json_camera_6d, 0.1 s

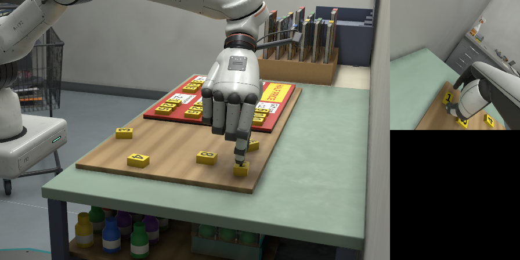R 93 36 1116, -2 96 29, -19 28 -94, 28, tips 21 32 176, 21 101 178, 9 61 105, -14 57 94, -30 56 84. Base. Camera 1319, 2 -95 -33
{"arm": {"position": [0.093, 0.036, 1.116], "rotation": [0.982, 0.076, -0.174, -0.188, 0.283, -0.940], "gripper": 0.028, "thumb": [0.021, 0.032, 0.176], "index": [0.021, 0.101, 0.178], "middle": [0.009, 0.061, 0.105], "ring": [-0.014, 0.057, 0.094], "little": [-0.030, 0.056, 0.084]}, "base": [0.000, 0.000, 0.000]}

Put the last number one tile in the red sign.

{"arm": {"position": [0.093, 0.042, 1.118], "rotation": [0.982, 0.076, -0.174, -0.188, 0.283, -0.940], "gripper": 0.028, "thumb": [0.021, 0.032, 0.177], "index": [0.021, 0.100, 0.178], "middle": [0.008, 0.062, 0.105], "ring": [-0.014, 0.057, 0.094], "little": [-0.030, 0.056, 0.084]}, "base": [0.000, 0.000, 0.000]}
